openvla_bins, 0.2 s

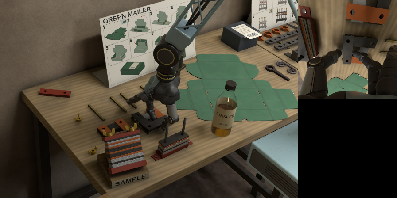R 34 69 1578, -10 78 62, -64 -53 56, 33, tips 0 -30 176, 30 122 160, 0 27 178, -30 125 157. Base. Camera 1030, 8 -80 -60

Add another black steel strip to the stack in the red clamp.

128 129 128 128 128 128 36 128 130 128 128 128 128 128 126 128 128 128 128 128 128 128
